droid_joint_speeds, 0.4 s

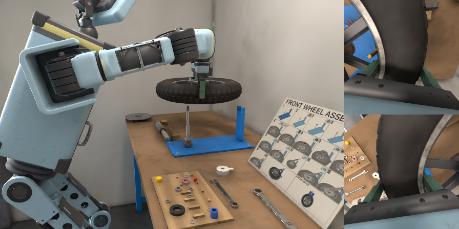R joints 128 5 -95 67 104 -92 78, 556 8 270, -2 0 -100, 28 96 -1, 92. L joints 122 32 -87 53 91 -100 5, 649 322 266, -2 0 -100, 28 96 0, 92. Torso joints 419. Base. Camera 158 -994 449, 25 94 -25, 97 -26 -2

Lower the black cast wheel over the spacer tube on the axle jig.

[-0.02, 0.06, 0.00, 0.09, 0.00, -0.02, -0.04, 0.25, -0.03, 0.08, 0.02, 0.22, 0.02, -0.01, 0.22, 0.25, 0.000, 0.000, 0.000, 0.000]
